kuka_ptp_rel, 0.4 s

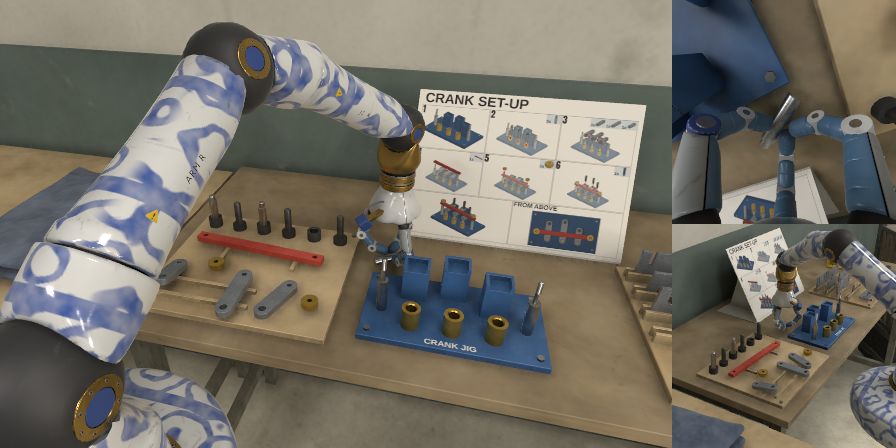R joints 4 56 -30 73 28 59 -70, 597 -203 15, 0 0 -100, 85 53 0, 12, tips 0 -21 133, 12 7 130, -3 6 132. Torso joints 514. Base. Camera -106 -269 537, 81 20 -54, 24 -97 0

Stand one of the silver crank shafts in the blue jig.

PTP_REL {A1 -0.49, A2 -0.81, A3 -0.22, A4 0.51, A5 -0.02, A6 0.50, A7 0.92}
GRIP(0.0)
